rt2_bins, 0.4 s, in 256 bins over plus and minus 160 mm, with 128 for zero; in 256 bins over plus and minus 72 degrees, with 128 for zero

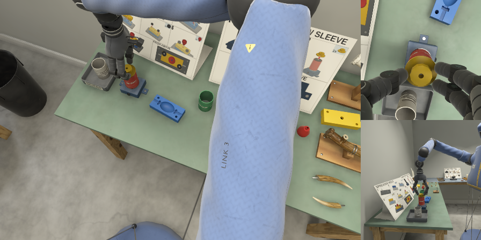R 765 149 148, -1 1 -100, -100 4 1, 39, tips 0 -32 177, 15 30 178, -15 30 178. Base. Camera 285 -169 901, 38 10 -92, 21 -98 -2

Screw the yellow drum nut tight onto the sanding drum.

0 128 129 128 128 127 208 189 128 128 128 128 128 128 128 128 128 128 128 128
